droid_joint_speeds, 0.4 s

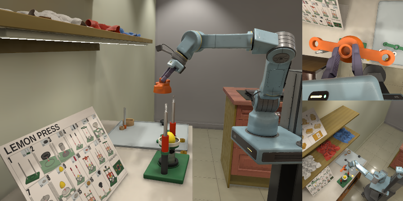R joints -73 49 -91 93 50 62 135, 624 200 370, 64 3 -77, 4 -100 0, 26. Torso joints 597. Base. Camera 733 1178 495, -6 -97 -22, -100 6 1

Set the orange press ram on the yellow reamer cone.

[-0.46, 0.18, -0.21, 0.21, 0.01, 0.00, 0.24, 0.77, -0.003, 0.000, 0.000, 0.000]
